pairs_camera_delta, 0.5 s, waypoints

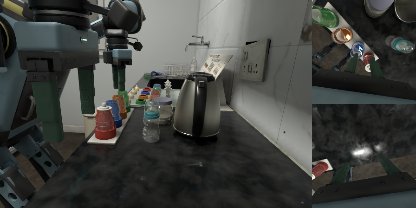R -119 19 273, -3 96 29, -7 28 -96, 89. L -125 -60 637, -2 96 27, 53 24 -81, 34. Base. Camera 276, 3 -96 -27

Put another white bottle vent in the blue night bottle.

R: position x=+0 y=+0 z=+0 | L: position x=+86 y=-38 z=+178 rotation rx=+0.0 ry=+0.0 rz=-0.1 | base forward=+0 left=+0 turn_left=+0.0
